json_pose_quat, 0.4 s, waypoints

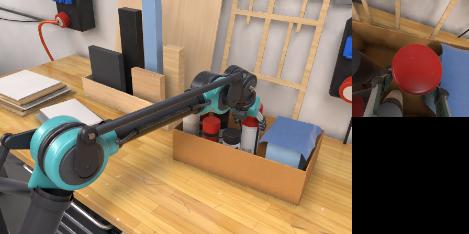R 899 508 146, 36 44 -82, 77 -64 0, 65. Camera 542 -395 714, 10 86 -50, 99 -12 0
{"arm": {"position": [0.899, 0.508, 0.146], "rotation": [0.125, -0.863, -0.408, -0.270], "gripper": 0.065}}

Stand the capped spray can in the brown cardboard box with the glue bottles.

{"arm": {"position": [0.899, 0.508, 0.126], "rotation": [0.128, -0.861, -0.411, -0.270], "gripper": 0.054}}
